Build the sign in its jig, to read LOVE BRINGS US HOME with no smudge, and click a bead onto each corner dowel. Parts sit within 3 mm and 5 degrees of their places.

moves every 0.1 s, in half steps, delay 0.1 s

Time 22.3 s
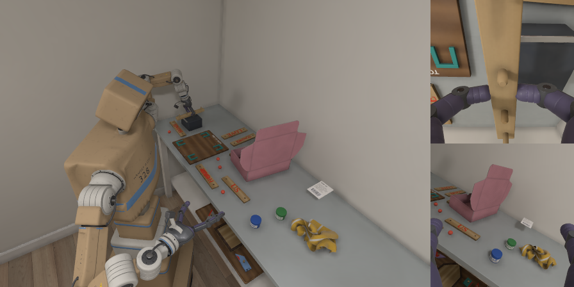C537 R494671384557507582579468448126t500426646i500574647e410703325 L462725623524595519439499579020t500520630i500483630e396659596

hold
hold
hold
hold
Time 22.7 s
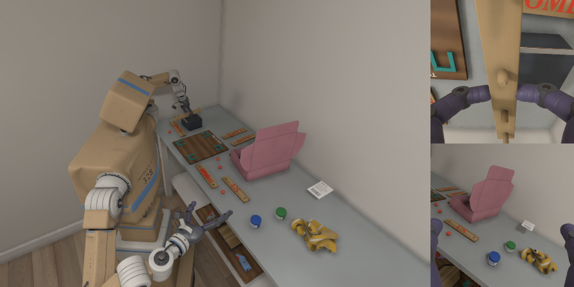C537 R498671385555507584580467450126t500426646i500574647e419703322 L459725623524595520437500577020t500520630i500483630e394659592

hold
hold
hold
hold
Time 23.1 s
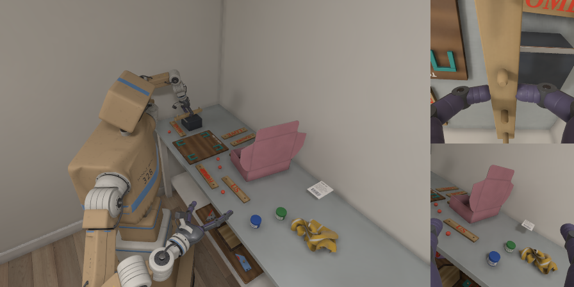C537 R498671384555507583580467450126t500426646i500574647e419703322 L460725623523595520437500577020t500520630i500483630e394659592

hold
hold
L511500489e510494503
L525504475500502500500e517484504
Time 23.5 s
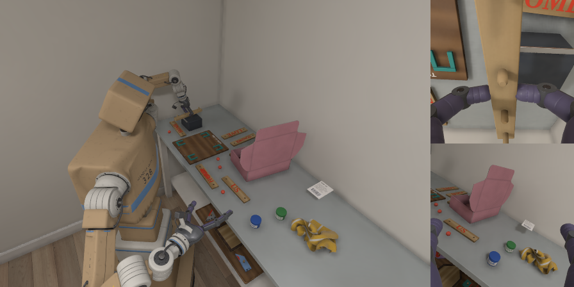C537 R498671384555507583580467450126t500426646i500574647e419703322 L460725622523595520437500577020t500520630i500483630e394659592

L532510446500504500500e516474502
L533514414500508500500e516466500
L518514391500510498500e510458495
L501514381498510498500e508464495
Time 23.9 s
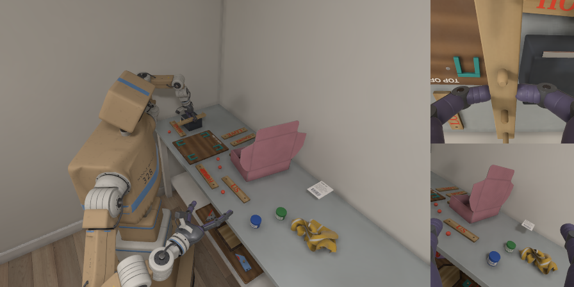C537 R498671385555507583580467450126t500426646i500574647e419703322 L467728609524595519440499580020t500520630i500483630e398654593

L491520382498510498500e510486501
L490530388498512498500
L490548409498510500500
L491556437498506500500
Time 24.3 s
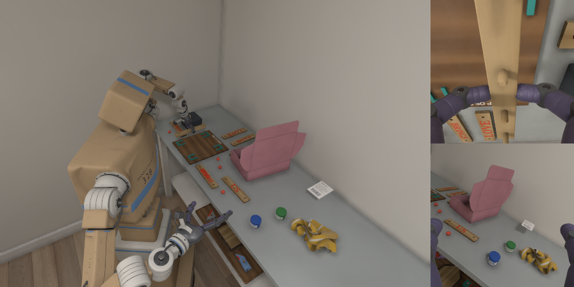C537 R498671384555507583580467450126t500426646i500574647e419703322 L466734584526595517446500584020t500520630i500483630e401650593

L494550464
L496532486
L498514496
hold
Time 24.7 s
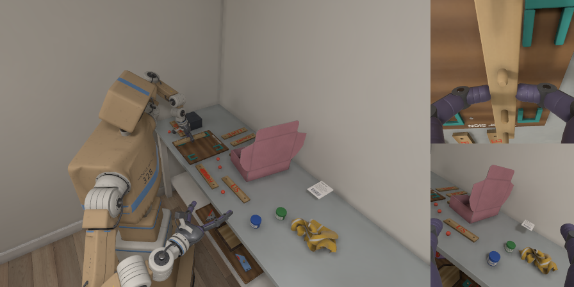C537 R498671384555507583580467450126t500426646i500574647e419703322 L465744577526595516447500585020t500520630i500483630e408653595

L498498500
hold
L499498506
L506498536505500506500
L513502563509498509500
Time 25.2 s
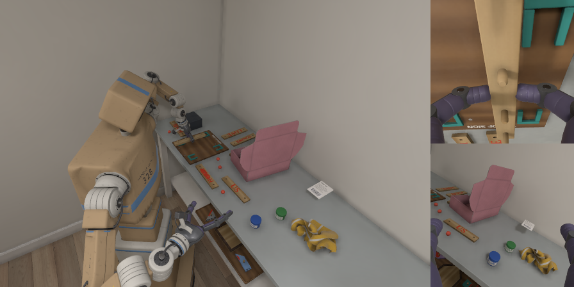C537 R498671384555507583580467450126t500426646i500574647e419703322 L465744579526595516448500585020t500520630i500483630e408653595

L513508565509498509500
L510514551507500507500
L506516536505500506500
L502518522504498504500
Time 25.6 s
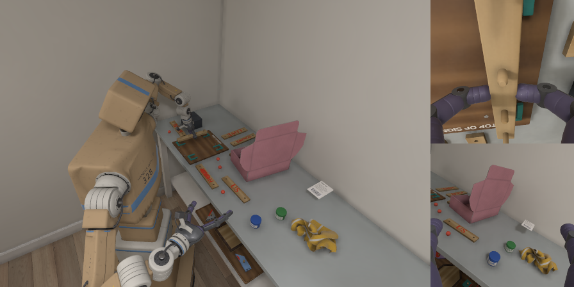C537 R498671384555507583580467450126t500426646i500574647e419703322 L468747592519596522447492585020t500520630i500483630e411655595

L501518510
L498516502
L498510498
L498506500
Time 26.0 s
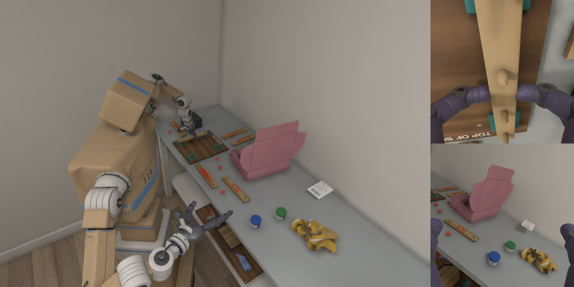C537 R498671384555507583580467450126t500426646i500574647e419703322 L469751594518596523447490584020t500520630i500483630e414656596

L502502502
L504500502
L500500500502500496500
L498502500503500494500
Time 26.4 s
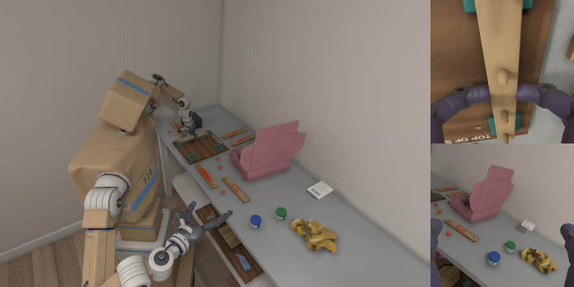C537 R498671384555507583580467450126t500426646i500574647e419703322 L469752594518596523447490584020t500520630i500483630e414657596

L500500496
L501500494
L500500496491500495500
L498502500483500490500
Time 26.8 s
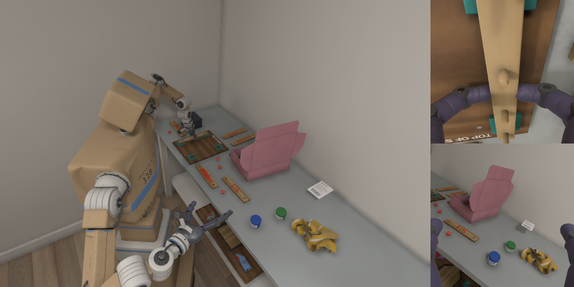C537 R498671384555507583580467450126t500426646i500574647e419703322 L469753594521595524446490584020t500521630i500484630e414657596

L496502500487500491500
L496500500493500495500
hold
hold
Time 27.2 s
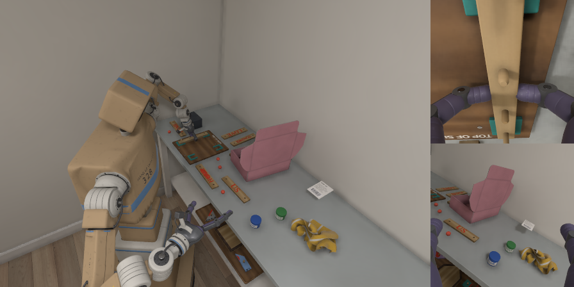C537 R498671384555507583580467450126t500426646i500574647e419703322 L469754594526595516446501584020t500520630i500484630e409654595

L496496500t500490495i500515492
Lt500497499i500506498
L498496500t500501500i500499500
L498494500t500503500i500497500
Lt500505500i500495500
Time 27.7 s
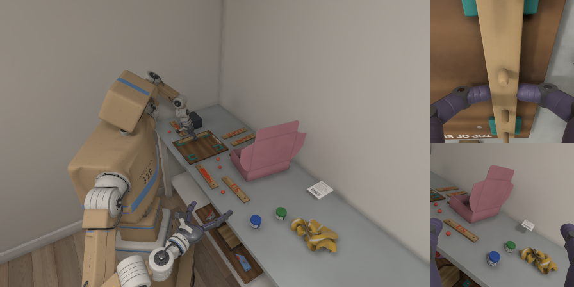C537 R498671384555507583580467450126t500426646i500574647e419703322 L469754594526595516446501584022t500521630i500483631e409654595

Lt500510501i500488499
Lt500507500i500490499
Lt500503500i500493500
L498496500i500497500
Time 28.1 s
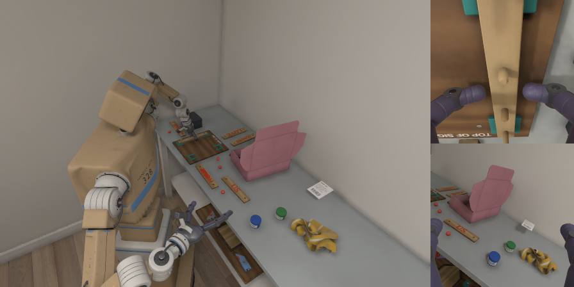C537 R498671384555507583580467450126t500426646i500574647e419703322 L469753594526595516446501584040t500530631i500474630e408653595

L498480498
L498460496502500500500
L505432493506494495500
L517412492511486491500e488494497
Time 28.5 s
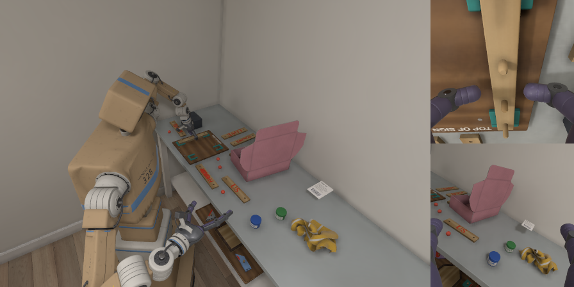C537 R498671384555507583580467450126t500426646i500574647e419703322 L469749594526595516446500584042t500529630i500471631e407652594

L531412491518476480500e512504501
L546426493525466471500e545508509
L556448496522464463500e574514510
L564466495516464458500e589526508
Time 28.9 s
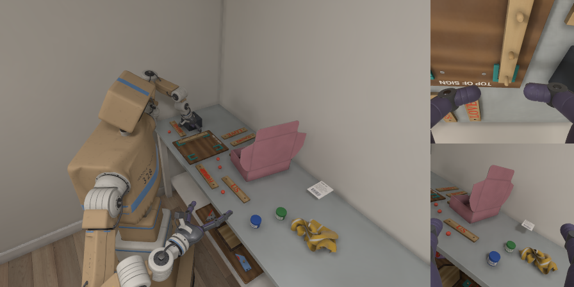C537 R498671384555507583580467450126t500426646i500574647e419703322 L475732593534588533432498574042t500529630i500471631e409651595

L576476494499462456500e579532505
L584484493479460456500e551536502
L583488491467460459500
L583492483463458460500
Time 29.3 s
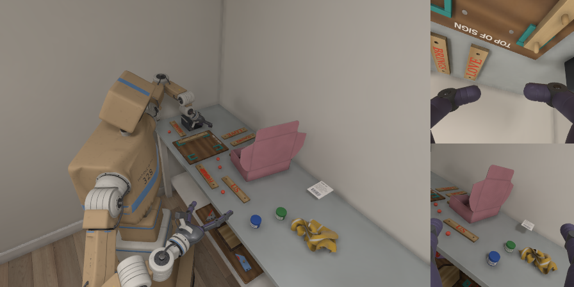C537 R498671384555507583580467450126t500426646i500574647e419703322 L492726592548576545417522551042t500529630i500471631e424657596

L574494476462462464500
L567494469464466466500e542540493
L564494457462466468500e549528489
L562496445458466468500e553520486
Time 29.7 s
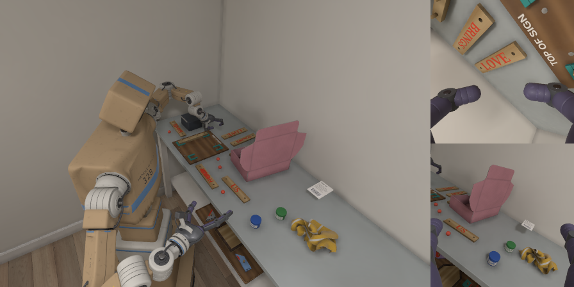C537 R498671384555507583580467450126t500426646i500574647e419703322 L509725587555574539417554515042t500529630i500471631e433668595

L552500444454468483500e551508486
L539498451448476504500e543494487
L530498459444484518500e535482488
L526498461445488526500e541480485
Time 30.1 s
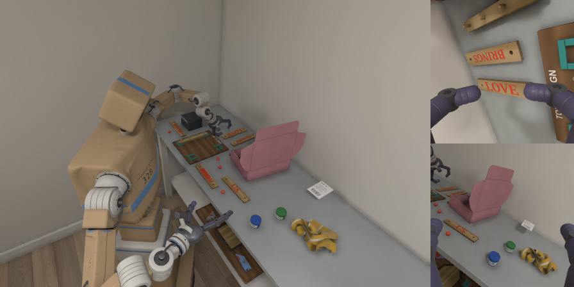C537 R498671384555507583580467450126t500426646i500574647e419703322 L521725576556579526425561476042t500529630i500471631e444670592

L528500461449488530500e552480478
L528502461451488534500e567476469
L526506461456490535500e572474460
L526512463461490532500e573474452
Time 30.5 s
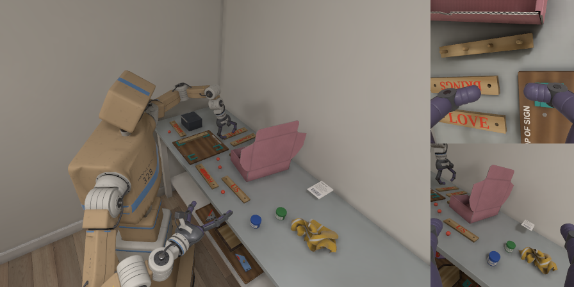C537 R498671384555507583580467450126t500426646i500574647e419703322 L527727566535594496418528450042t500529630i500471631e455665587

L521514472472492523500e560482457
L510514483485496514500e539492470
L503512492
L500506498498500500500
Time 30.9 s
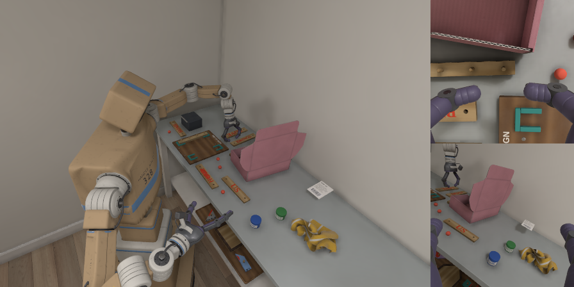C537 R498671384555507583580467450126t500426646i500574647e419703322 L531730559517596477418501442042t500529630i500471631e467661579

hold
hold
hold
Lt500494500i500510500
hold
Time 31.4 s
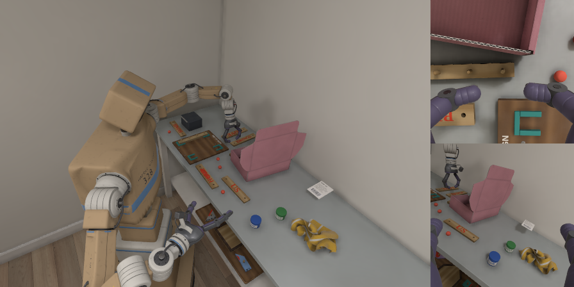C537 R498671384555507583580467450126t500426646i500574647e419703322 L532731559517596476418500442042t500529630i500471631e467662578

Li500505500
Lt500497500i500504500
hold
Lt500503500i500501500
Lt500499498i500506497
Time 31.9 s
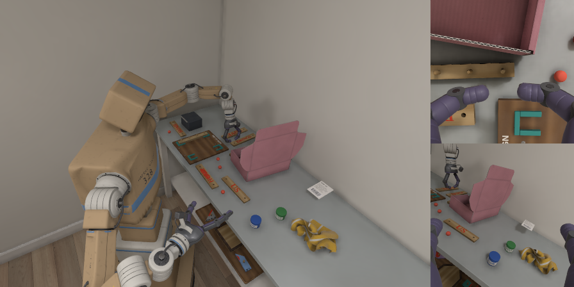C537 R498671384555507583580467450126t500426646i500574647e419703322 L532731559517596476418500442027t500523630i500480631e467662578

Lt500497500i500501500
Lt500495498i500507497
Lt500497501i500498502
Li500498501
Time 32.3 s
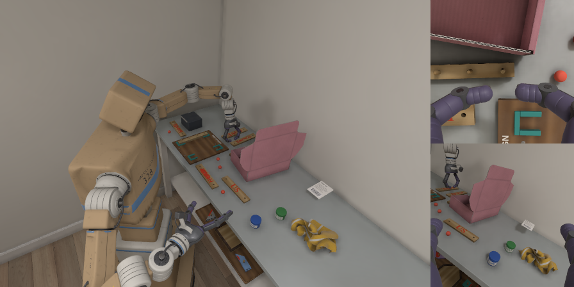C537 R498671384555507583580467450126t500426646i500574647e419703322 L532731559517596476418500442020t500520629i500484629e467662578

hold
hold
L498510498
L500526496e504502498
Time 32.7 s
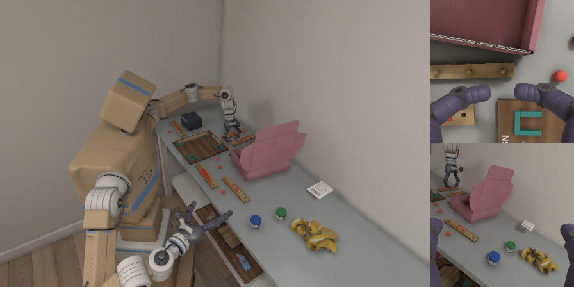C537 R498671384555507583580467450126t500426646i500574647e419703322 L532731559517596476418500442022t500520630i500481630e467662578

L501548494e506508495
L503562494500500500500
L503562494
L503552494
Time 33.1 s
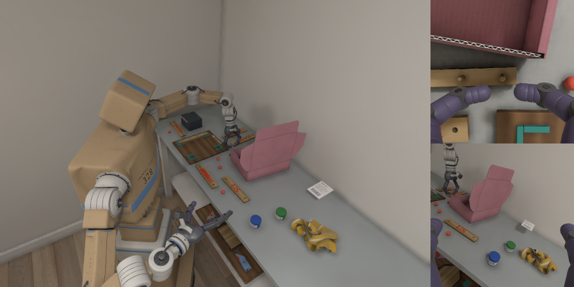C537 R498671384555507583580467450126t500426646i500574647e419703322 L533743558517596476418500442022t500520630i500481630e468665577

L501542494
L500530496
L500520496
L500512498
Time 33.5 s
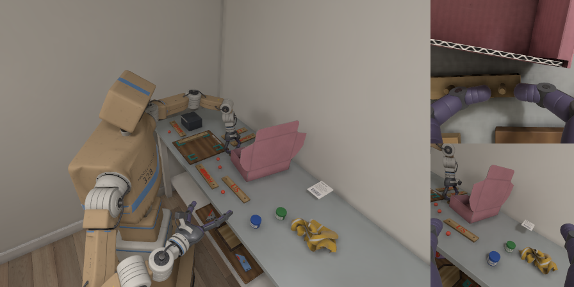C537 R498671384555507583580467450126t500426646i500574647e419703322 L533752557517596476418500442022t500520630i500481630e469670576

L498504500
hold
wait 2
Lt500495500i500505500
hold
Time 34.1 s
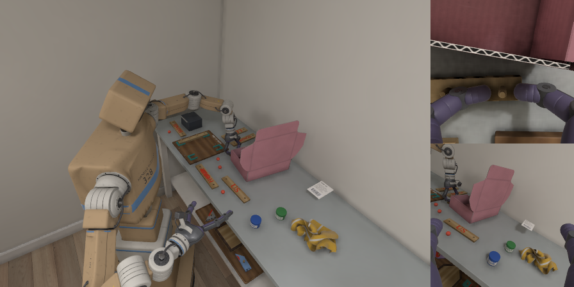C537 R498671384555507583580467450126t500426646i500574647e419703322 L533753557517596476418500442022t500520630i500481630e470671575

Lt500495500i500505500
Lt500497500i500505500
Lt500497500i500505500
Lt500497500i500505500
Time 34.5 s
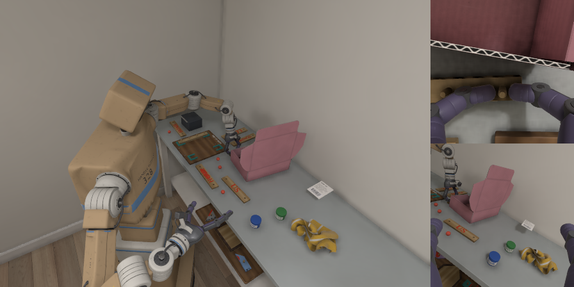C537 R498671384555507583580467450126t500426646i500574647e419703322 L533753557517596476418500442011t500514630i500486630e470671575

Lt500497500i500505500
Lt500496500i500502500
Lt500497497i500506496
Lt500493494i500513491
Lt500489491i500519486
